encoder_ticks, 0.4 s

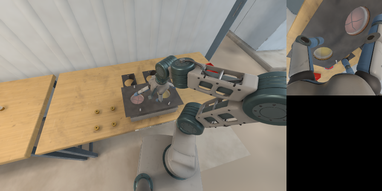R joints 11 -72 -27 138 19 56 23, 404 148 172, 27 10 -96, 89 35 28, 90, tips 0 -55 157, 124 0 138, 0 55 158, -124 0 138. Torso joints 575. Base. Head 7 55. Camera 10 173 686, 56 7 -82, 13 -99 0
2174,1223,1735,3613,2267,2682,2308,90,0,-55,157,124,0,138,0,55,158,-124,0,138,575,0,0,2048,2133,2678

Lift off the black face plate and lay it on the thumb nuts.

2264,783,1707,3716,2411,2644,2542,90,0,-55,157,124,0,138,0,54,157,-124,0,138,574,0,0,2048,2132,2677
